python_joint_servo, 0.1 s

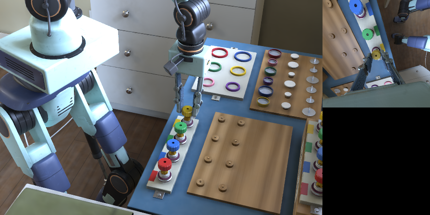R joints -37 26 -18 129 19 27 78, 373 134 78, 0 1 -100, -96 -28 0, 31. Torso joints 373. Base. Camera 949 -699 873, -49 61 -62, 78 63 0
arm.servo_j([-0.649, 0.462, -0.317, 2.249, 0.326, 0.471, 1.361])
arm.gripper.move(0.031)
torso.move(0.373)
base.move(0.000, 0.000, 0.000)

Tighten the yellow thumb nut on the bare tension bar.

arm.servo_j([-0.750, 0.482, -0.430, 2.255, 0.444, 0.479, 1.709])
arm.gripper.move(0.021)
